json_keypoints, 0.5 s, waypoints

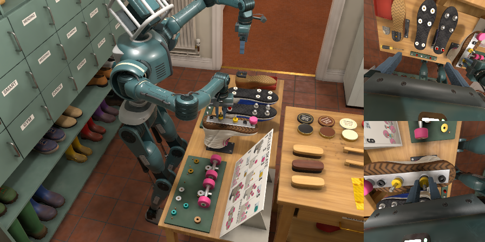R 414 -69 211, 0 0 -100, -99 -14 0, 22. L 472 222 435, 0 0 -100, 0 -100 0, 110. Base. Camera 625 -1265 1257, -24 71 -66, 96 27 -7
{"right": {"points": [414.3, -68.6, 331.5, 434.9, -65.9, 211.4, 393.1, -71.7, 211.5]}, "left": {"points": [472.2, 222.4, 554.7, 472.3, 157.4, 434.7, 472.3, 287.4, 434.7]}, "base": [0.0, 0.0, 0.000]}

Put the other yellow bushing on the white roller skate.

{"right": {"points": [414.1, -69.0, 321.3, 423.9, -67.5, 201.2, 404.1, -70.2, 201.3]}, "left": {"points": [472.4, 222.6, 554.5, 472.5, 157.6, 434.5, 472.5, 287.6, 434.6]}, "base": [-0.3, 0.0, 0.000]}
